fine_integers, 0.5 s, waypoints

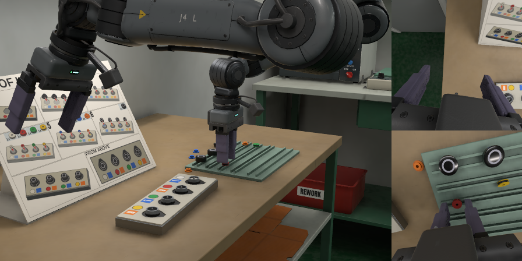R 256 -250 39, 0 0 -100, 0 -100 0, 30. L 326 295 228, 42 11 -90, -12 -98 -18, 94. Base. Camera -308 916 430, 47 -85 -24, -87 -49 0
25650,-24991,3859,31402,13,59,2978,32589,29450,22760,-29135,2303,-6363,9400,0,0,0

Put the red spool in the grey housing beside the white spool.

25732,-25038,2993,31413,-1,94,2978,32588,29457,22764,-29152,2277,-6338,9400,-14,-17,0
